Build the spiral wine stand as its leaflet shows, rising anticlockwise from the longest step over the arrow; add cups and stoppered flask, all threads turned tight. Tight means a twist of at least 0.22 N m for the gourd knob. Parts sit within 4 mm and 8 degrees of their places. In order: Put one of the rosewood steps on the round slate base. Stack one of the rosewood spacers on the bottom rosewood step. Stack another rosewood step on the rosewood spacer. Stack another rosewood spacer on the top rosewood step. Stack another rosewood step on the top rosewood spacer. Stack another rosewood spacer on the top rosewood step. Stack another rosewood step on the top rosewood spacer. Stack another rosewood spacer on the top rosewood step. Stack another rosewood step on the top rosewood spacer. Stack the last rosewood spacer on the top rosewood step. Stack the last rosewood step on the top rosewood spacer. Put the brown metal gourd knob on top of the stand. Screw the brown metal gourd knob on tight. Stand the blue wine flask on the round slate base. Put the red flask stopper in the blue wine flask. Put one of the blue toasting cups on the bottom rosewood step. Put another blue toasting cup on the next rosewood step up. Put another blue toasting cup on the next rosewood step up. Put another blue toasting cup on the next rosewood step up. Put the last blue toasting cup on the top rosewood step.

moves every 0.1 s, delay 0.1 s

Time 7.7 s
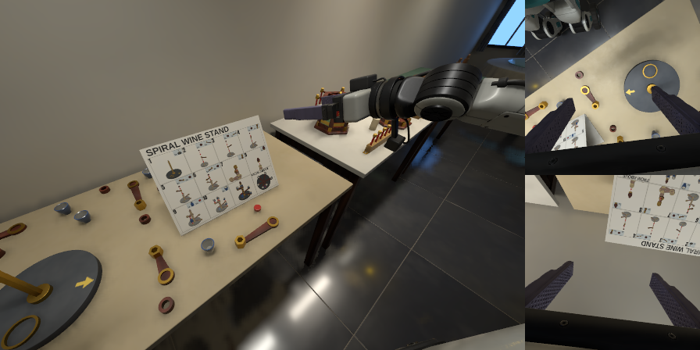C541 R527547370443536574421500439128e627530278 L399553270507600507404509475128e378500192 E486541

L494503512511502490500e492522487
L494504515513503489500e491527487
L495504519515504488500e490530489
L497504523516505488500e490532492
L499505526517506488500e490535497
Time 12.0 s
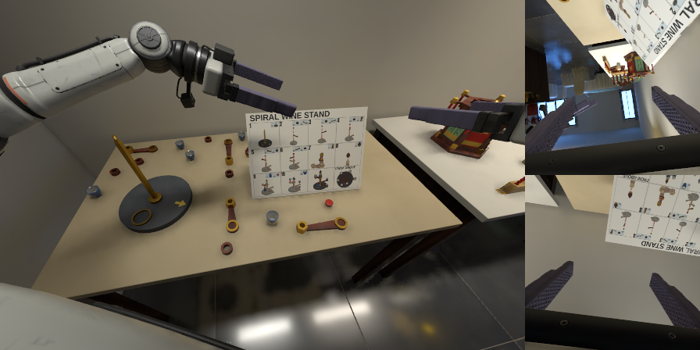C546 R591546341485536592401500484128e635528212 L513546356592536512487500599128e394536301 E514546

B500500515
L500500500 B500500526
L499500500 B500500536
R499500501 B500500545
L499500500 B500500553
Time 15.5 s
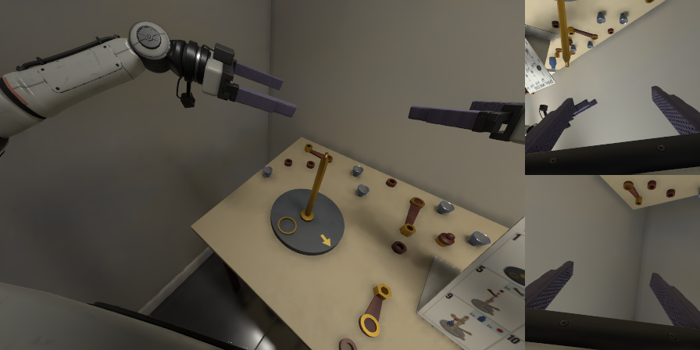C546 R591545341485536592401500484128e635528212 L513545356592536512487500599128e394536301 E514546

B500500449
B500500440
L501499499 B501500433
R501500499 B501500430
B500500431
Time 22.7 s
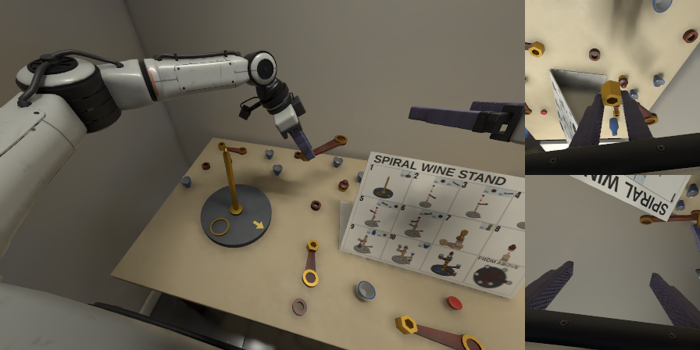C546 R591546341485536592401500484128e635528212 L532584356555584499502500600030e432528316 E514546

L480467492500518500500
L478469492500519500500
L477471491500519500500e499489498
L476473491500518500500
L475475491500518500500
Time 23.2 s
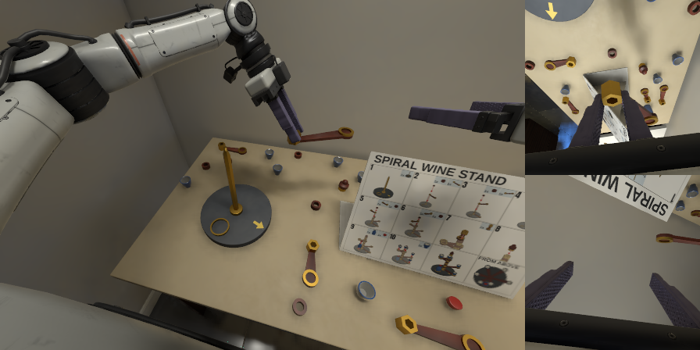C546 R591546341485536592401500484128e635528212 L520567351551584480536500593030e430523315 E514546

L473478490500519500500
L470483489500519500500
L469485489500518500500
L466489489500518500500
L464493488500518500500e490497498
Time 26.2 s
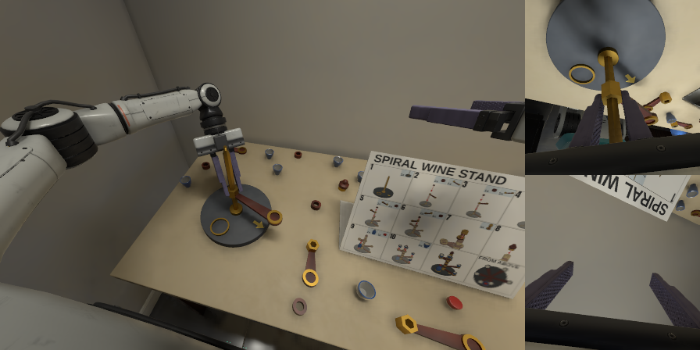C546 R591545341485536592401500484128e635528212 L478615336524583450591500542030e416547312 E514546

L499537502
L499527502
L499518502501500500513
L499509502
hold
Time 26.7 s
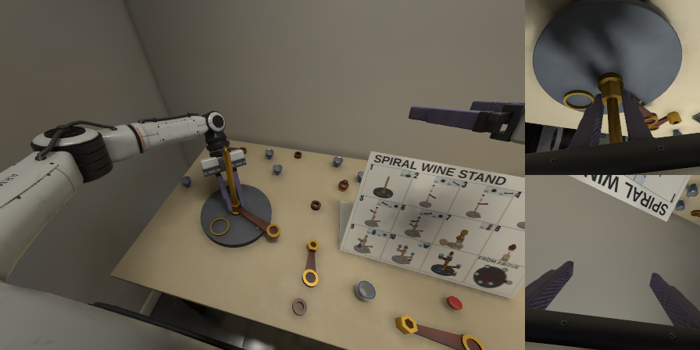C546 R591546341485536592401500484128e635528212 L478628336524583450591500542030e419553312 E514546

hold
hold
hold
L494495512500498500500
L488492524499495500500
L487492527499491500500
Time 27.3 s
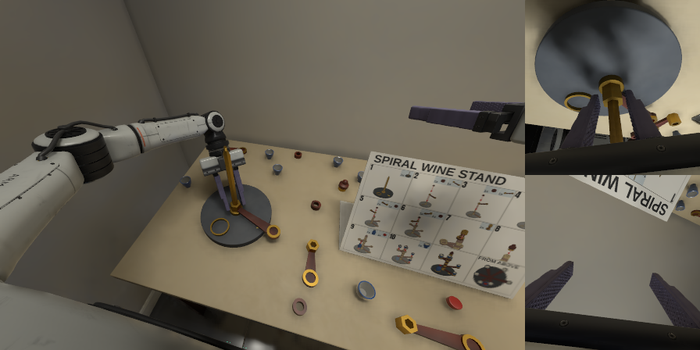C546 R591546341485536592401500484128e635528212 L475626342525583451589500546043e421553312 E514546

L488494525499487499500
L488495523499484499500
L488498521499482499504
L489498519499482499500
L489499518498482499500e492498498
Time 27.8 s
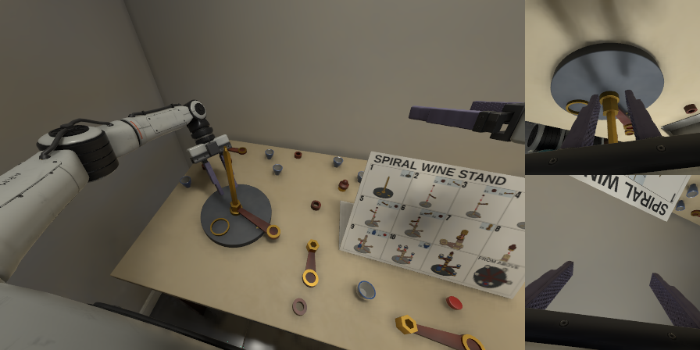C546 R591546341485536592401500484128e635528212 L469624353539582458573500568043e419553312 E514546

L490499517499482499500
L491499517499483499500
L491499516499483498500
L490499517499482498500
L490499517499482498500
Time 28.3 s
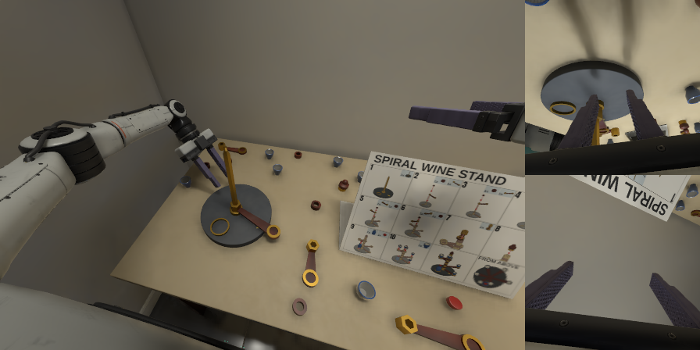C546 R591546341485536592401500484128e635528212 L464623363554579472547500588047e413553309 E514546

L490499517500482498500
L490499517500482498500
L490499517500483498500
L490499517500483498500
L489499517500482498500
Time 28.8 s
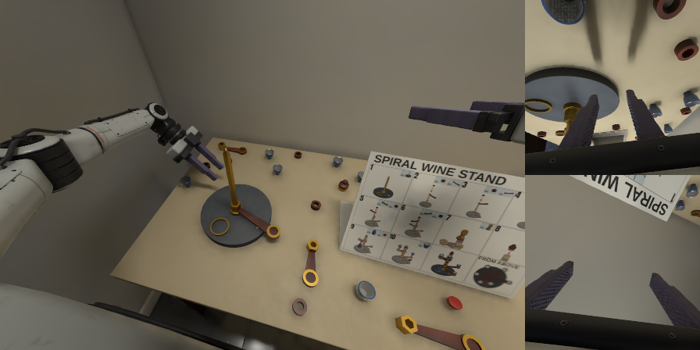C546 R591545341485536592401500484128e635528212 L458623372563577491514500599047e404554305 E514546

L488499517500482498500e484498492
L489499518500482498500e485495491
L489499518500482498500
L488499517500482498500
L488499517501482498500
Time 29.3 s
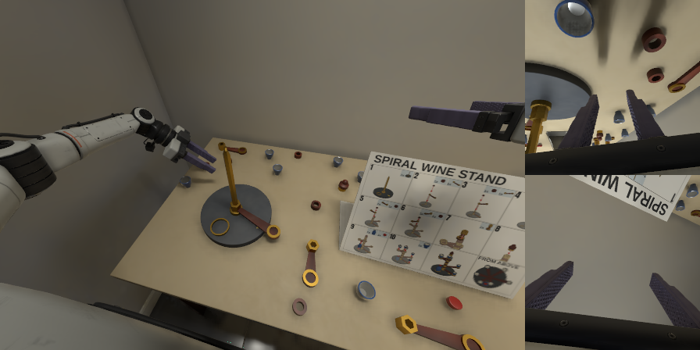C546 R591546341485536592401500484128e635528212 L451622383565574516476501597047e396553300 E514546

L488499518501483498500
L487500517501483498500
L487501517501482498500
L487501517502482498500
L487502517502483498500
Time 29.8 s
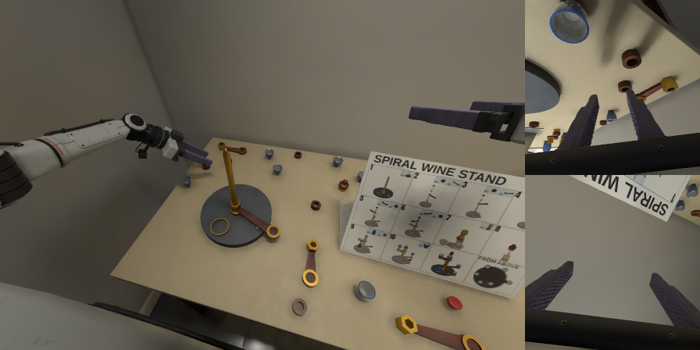C546 R591546341485536592401500484128e635528212 L444622392559571539445500583047e390553296 E514546

L487504516501484499500
L490507513501486499500
L493510509501490499500
L495513505500495500500
L498509503500498500500
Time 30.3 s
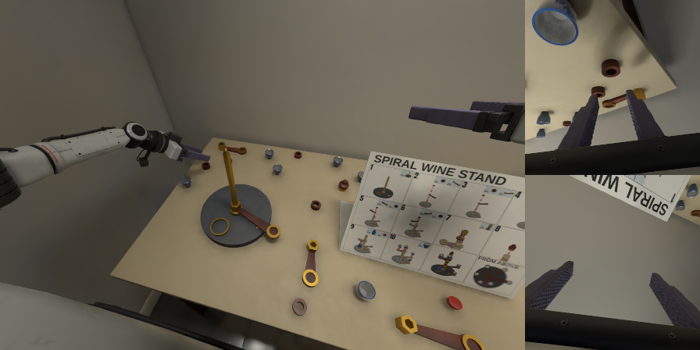C546 R591546341485536592401500484128e635528212 L439627398550570551428500569047e389554295 E514546

hold
hold
hold
L500508500
L501515499e504504502
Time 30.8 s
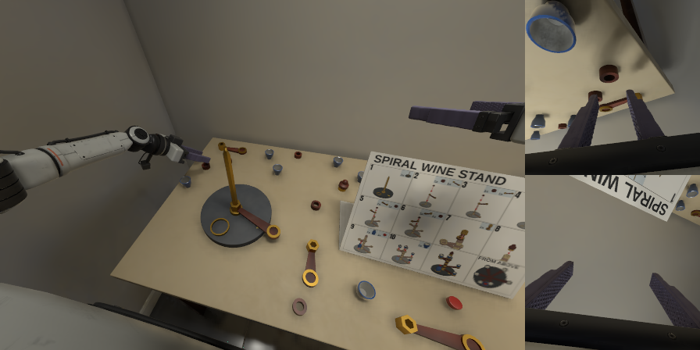C546 R591546341485536592401500484128e635528212 L439629399550570552428500569047e390556295 E514546

L501518499
L499517501
L500515500
L500511500
L500506500
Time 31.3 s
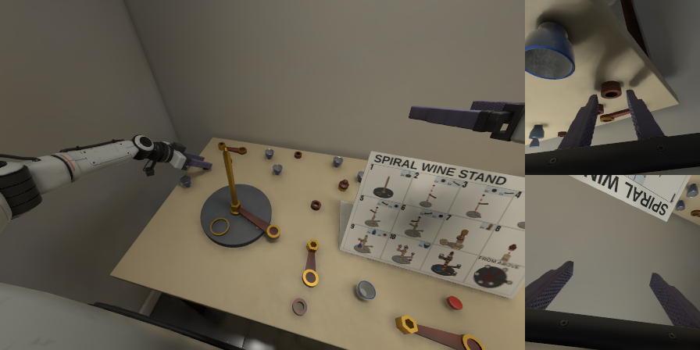C546 R591545341485536592401500484128e635528212 L439637398550570552428501569047e393560296 E514546

hold
hold
L500500499500500501460
L500500500500500501460
L500500500500500500460
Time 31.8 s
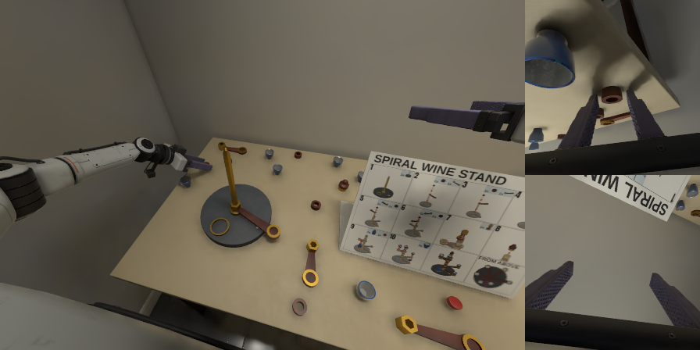C546 R591545341485536592401500484128e635528212 L439638398549570552428500569047e393560296 E514546

L500501500500500500460
L500501500500500500490
L500500500500500500490
L500500500500500500490
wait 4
R498511489497497500460 L502487498
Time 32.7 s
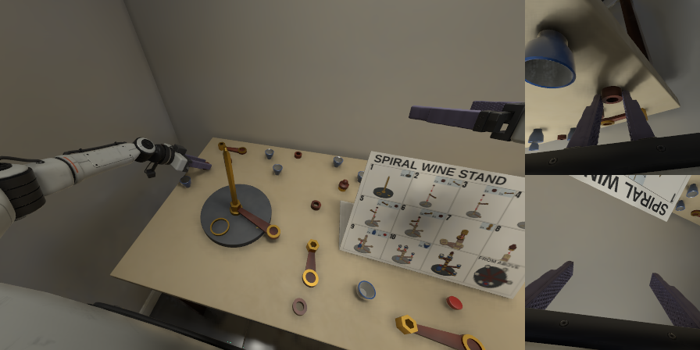C546 R591546340485537592401500483128e635528212 L439637398549570552428500569033e393560296 E514546

R496524477494494499460 L504472494
R494532467493493499460 L509461486
R493537463492492498500 L514458478
R493539462491491497500 L517458474e479470485
R493539461490490497460 L518459472e483472486
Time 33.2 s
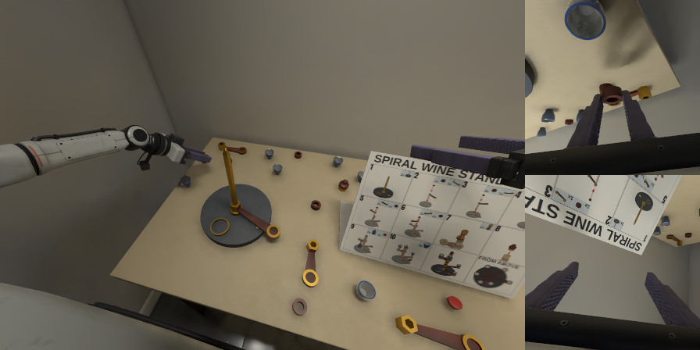C546 R588565322474550582405501469079e635536198 L446616388549570552427499569033e383546290 E514546

R493539461490490497460 L519460471
R493539461491490497472 L520460471
R494539461491491497500e492514475 L520461470
R494538461491491496500e491514478 L520461470
R494538461491490495500 L520461471
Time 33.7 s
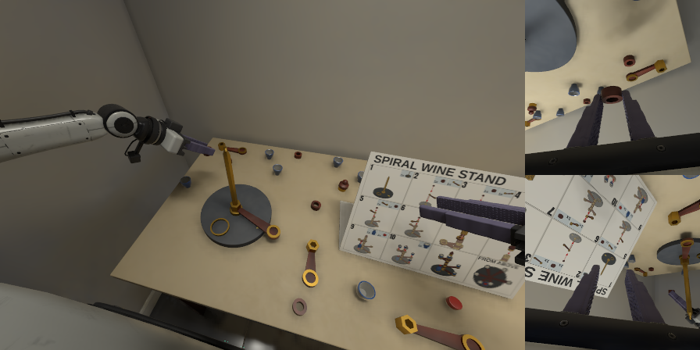C546 R585587300464565567412501452043e630544183 L457594372549570552427499569033e375537281 E514546

R495538461492490495500 L520461471
R495539461491491496500 L520461470
R495539461491491495500 L520461470
R495539461492491494500 L521462470
R495540462493491494500e491503486 L521463470
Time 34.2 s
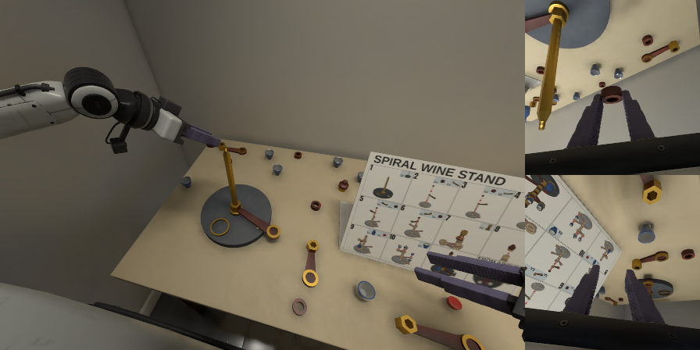C546 R582606280461576551421500439043e625545173 L467574357549570552427500569033e373534277 E514546

R496539465493492495500 L521464470
R497538469494493495500 L520467471e504487505
R498533478495495496500e504487502 L517477475
R499525488497497498500e508485509 L514488480
R500514495e505493509 L511501486
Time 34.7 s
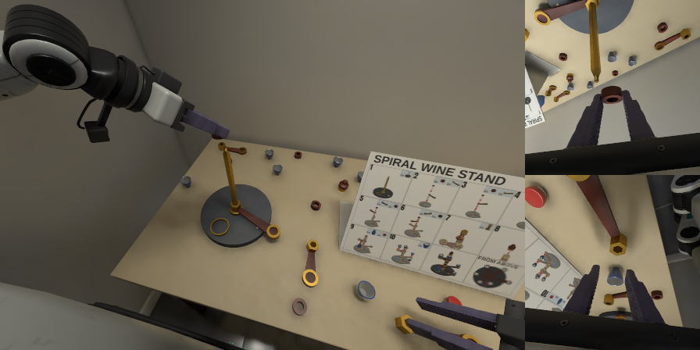C546 R581625266462583540428500430043e625542171 L476560343549570552427500569033e375528280 E514546

Re501499502 L507510490
L503508495
L500503499
L500501500
hold
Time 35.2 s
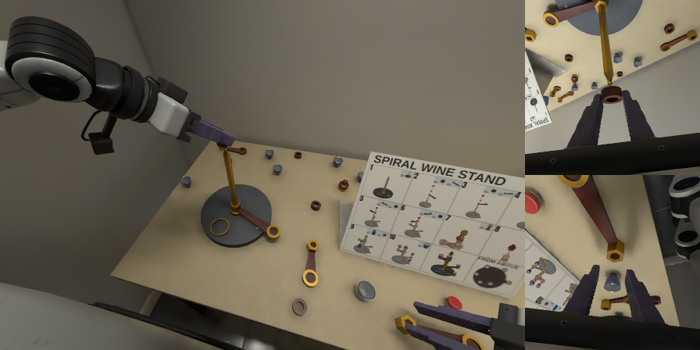C546 R581626265462584539429500430043e625542172 L478563340549570552428500569033e375528280 E514546

R499501500 L500501500
R500508500e504496506 L500508500
R500515500e508492513 L500515500
R500517500e509491516 L500519500
R500517500e508494515 L500522500
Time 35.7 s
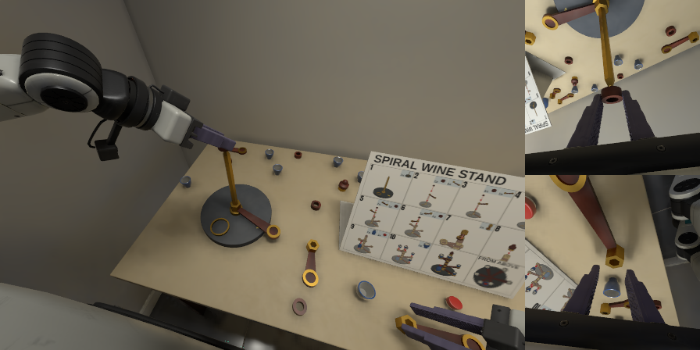C546 R581631265461584539429500430043e628539177 L478568340549570552428500569033e375530279 E514546

R500514500e506497513 L500526500
R500511500500500500460 L500532500
R500506500500500500460 L500539500
R501503500500500500460 L500546500
L499550499
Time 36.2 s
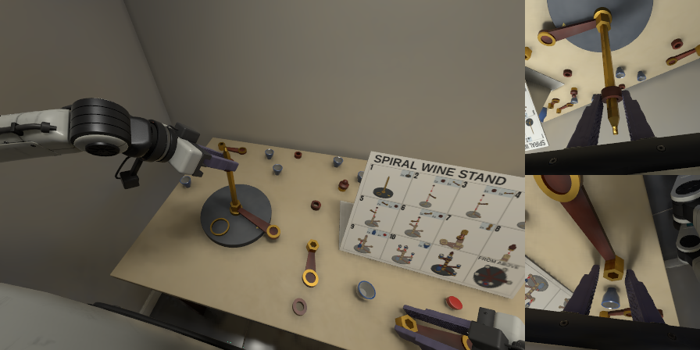C546 R581636266461583539429500430035e630538181 L478588340549570552428500569033e375535280 E514546

R500500500500500500465 L499551499
L500550500
L499549500e507512509
L500543499
L500535500
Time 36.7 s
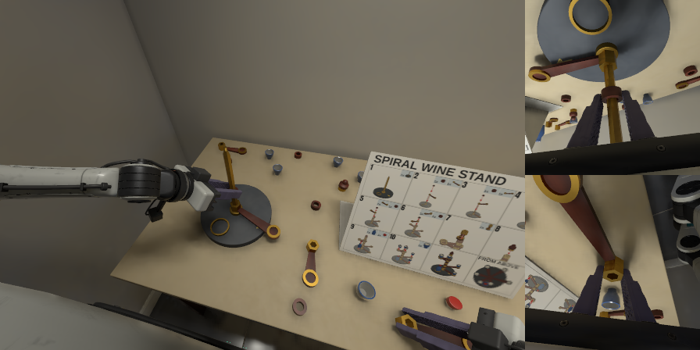C546 R581637266461583539429500430029e630538181 L478615340549570552428500569033e377543283 E514546

L499525500
L499516500500500500514
L500508500
hold
hold
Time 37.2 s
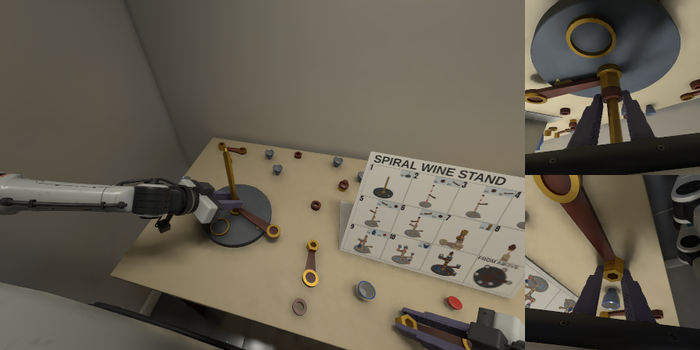C546 R581637266461583539429500430029e630538181 L478623340550570552428500569034e378547284 E514546

hold
hold
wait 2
R498488502 L493496494
R494476506500499500500 L486492487
R487470515500497499500 L482490487500499500500
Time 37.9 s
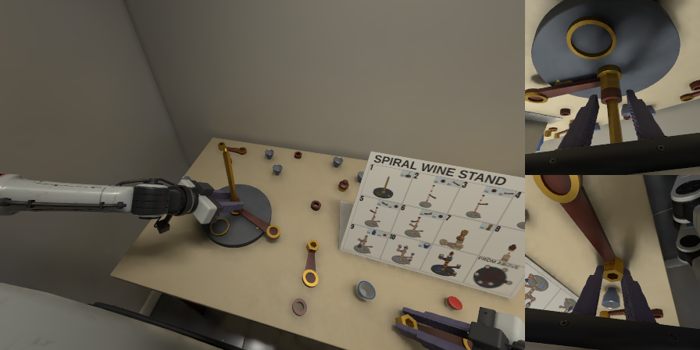C546 R580631267461584539429500430029e629538179 L475621337549570552428500569047e376545281 E514546

R479469525500495500500 L479489491500498500500
R474470532500493500500 L474486497499497501500
R472471534500493500500 L470483502498495501500
R471473535500493500500 L471484511498494502500
R471474535501493501500 L475488520498493502500
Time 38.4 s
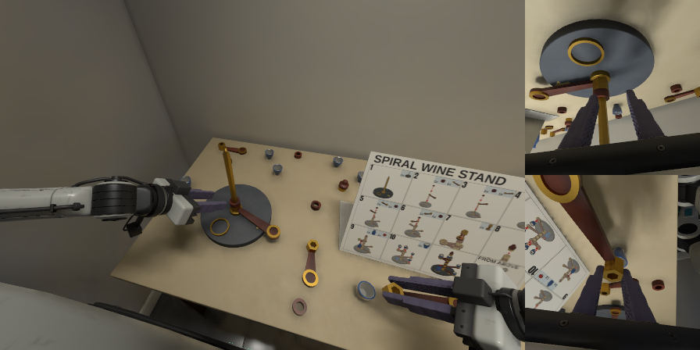C546 R568617281458584534437500422029e635539201 L462614336545571554423500564047e368540267 E514546

R471475536501493501500 L482493534497492502500
R471475536500493500500 L488498546497490503500
R470476535500493500500e494487555 L495504552496490503500e518500538
R469476534501493500500 L500507553496490502500e523498541
R468475532501493500500 L503507552497490502500
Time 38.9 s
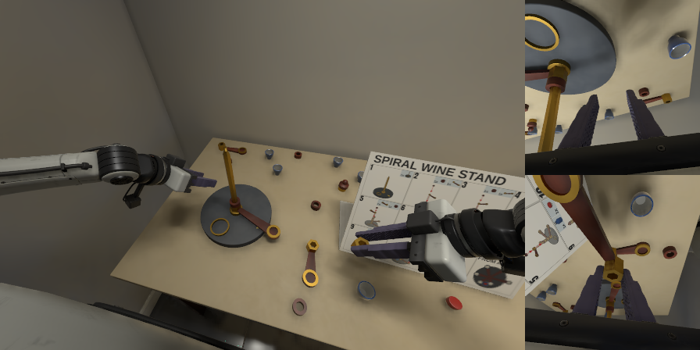C546 R551603301453584528448499414029e633534231 L455612358533577555414500551047e376540281 E514546

R466474530501493500500 L506509551498491502500
R464474529501493500500 L507510551498491502500
R463475527500493501500 L506511551497491502500
R462474525501493501500e474487539 L507512551497491501500
R461474523501493500500e472485536 L507513550497492501500
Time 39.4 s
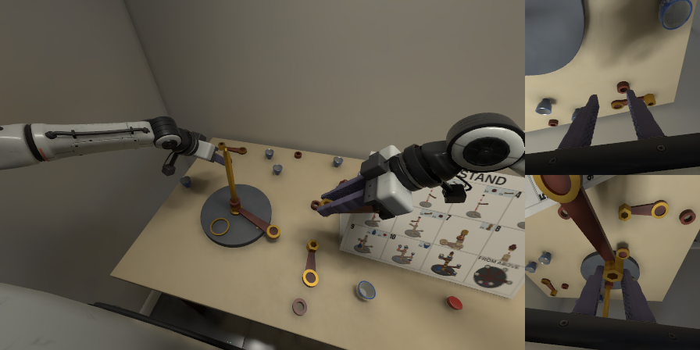C546 R528588318449584520462499407029e620528256 L459618389520581554406501533047e395542301 E514546

R460475521501493500500e468486535 L506515546498492502500
R459475520501493500500 L505517539498493502500
R458475518501494500500 L503518526499495501500
R457475516501494501500 L501517513
R456475515500493501500 L500511505
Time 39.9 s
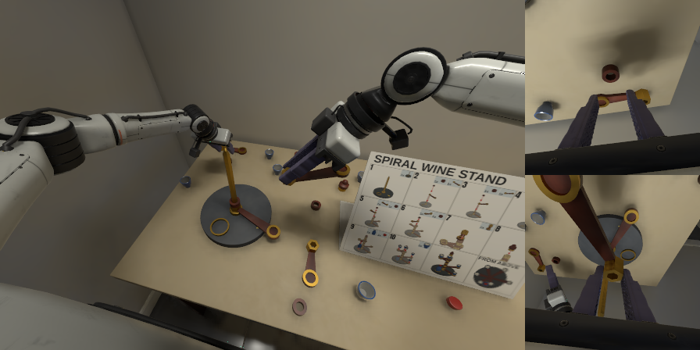C546 R508576327447584514474500404029e601522273 L461626407513584553403500524047e414548311 E514546

R457476516500493500500e456489523 L500504501
R457476517501493500500e453488520
R457477516501494500500e451491517
R461480514501494500500e453494513
R467485513501495501500e459497509
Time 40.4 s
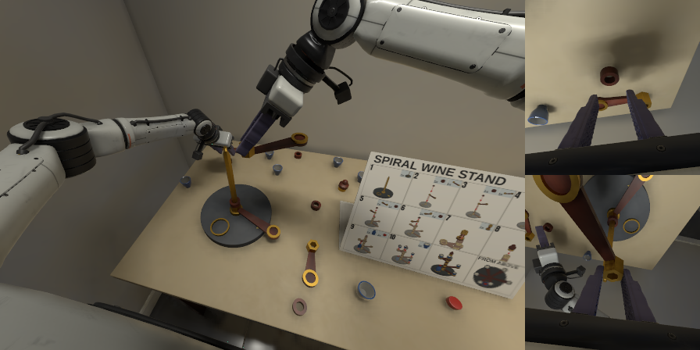C546 R484563335446584506487499401029e574517284 L461628407513584553403500524047e414549311 E514546

R478494509501497501500
R488501505
hold
hold
R500500500
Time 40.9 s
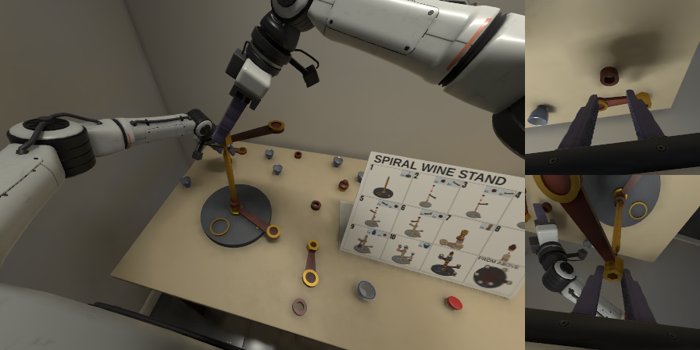C546 R475561339445584505491500400029e566518285 L461628407513584553403500524047e414549311 E514546

hold
hold
hold
R501507500 L500508500
R501513500 L500515500
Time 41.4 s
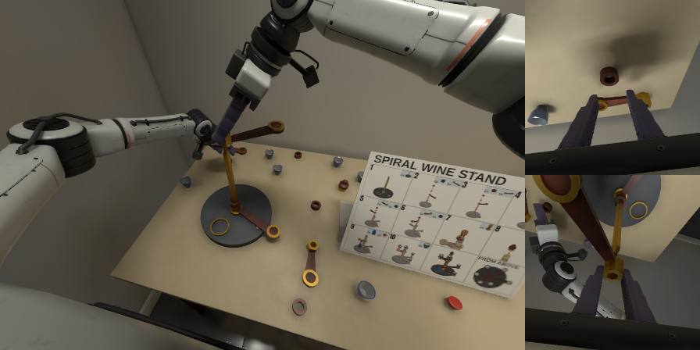C546 R475563339445584505491500400029e566518285 L461630408513584553403500524047e414549311 E514546

R501516500500499500500 L501518500
R501516500 L501517500e507506502
R500519500 L501515500
R500522500 L500511500500500500460
R501531500e504512502 L500507499500500500460
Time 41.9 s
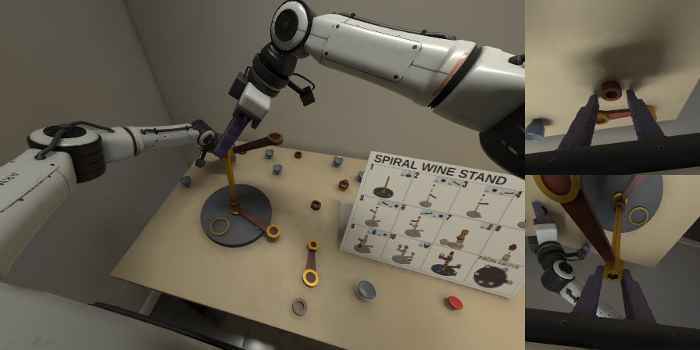C546 R475572339445584504492500400029e568524286 L461638408513584553403500524047e418553311 E514546

R501539500e504514502 L501502500500500500460
R501547500 L500500500500500500460
R501551500
R501552500
R501550500e497525501
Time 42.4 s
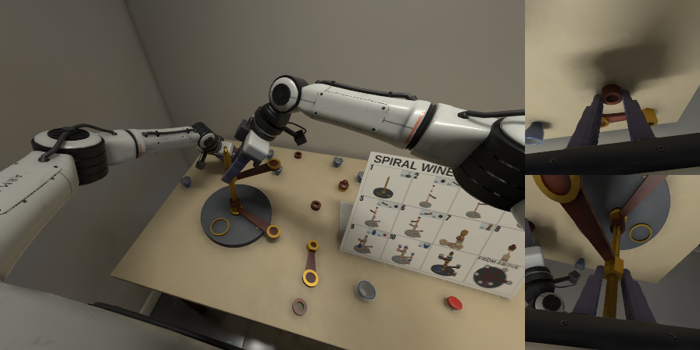C546 R475601339445583504492500400029e569537287 L461639407513584553403500524033e418553311 E514546

R501544501e496520500
R501536500
R501527500
R501518501500500499513
R501508501
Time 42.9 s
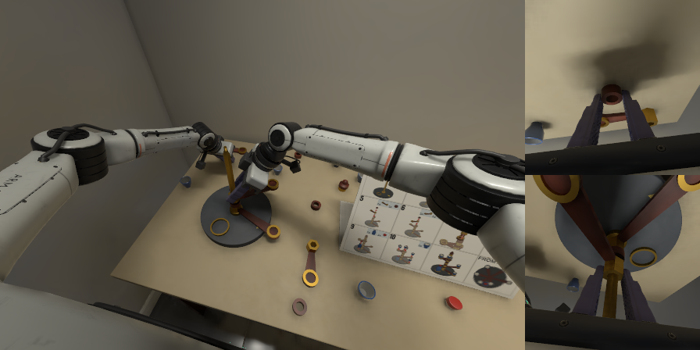C546 R475617339445584504492500400029e567547287 L461638407513584553403500524033e418553311 E514546

hold
hold
hold
hold
hold
hold
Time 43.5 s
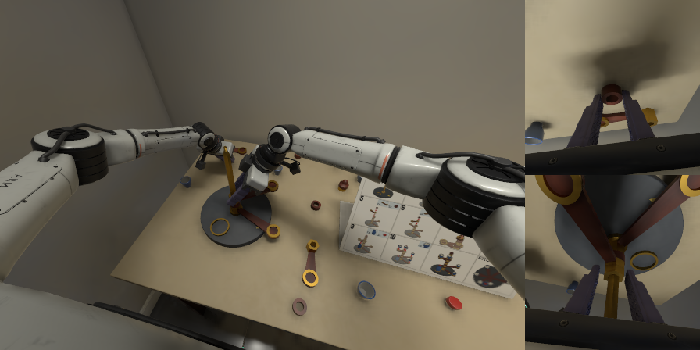C546 R475617339446584504492500400042e567547287 L461638407513584553403500524033e418553311 E514546

R514495498 L501486497
R530490495 L502472493
R541487489500501500500e543488491 L504462485
R544487482500502499500e546484488 L506459476
R544489476500502498500e546484484 L506458471
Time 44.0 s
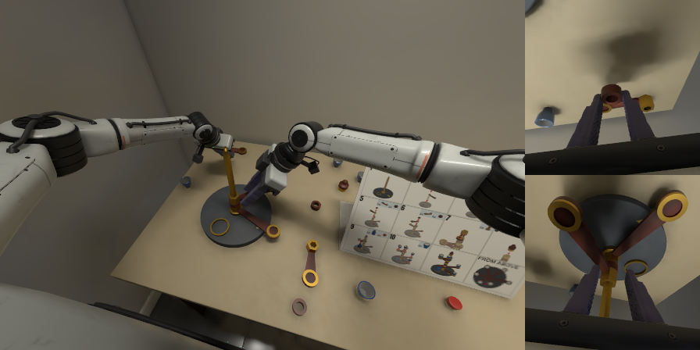C546 R491612334446584506490500400042e584542283 L463623401513583554403500524033e409545309 E514546

R543492471499501498500e546486479 L507459468
R541494468499502498500e543487477 L508460467
R539494466499502497500 L508460467
R537495463499502497500 L509460466
R536496462499502497500 L509461466
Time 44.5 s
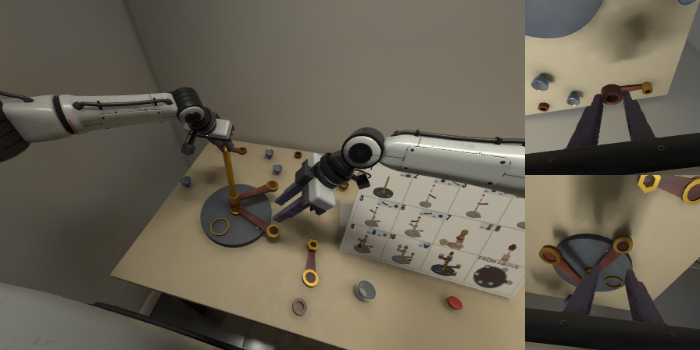C546 R516608315451587508485501401042e608535270 L468598381513583554403500524033e398534304 E514546

R536497462498502497500e531488468 L509461466e490481492
R536497462498503497500 L508462466
R536497461499503497500 L508461466
R534498462499502496500 L508461466
R529498468498502497500 L509461465
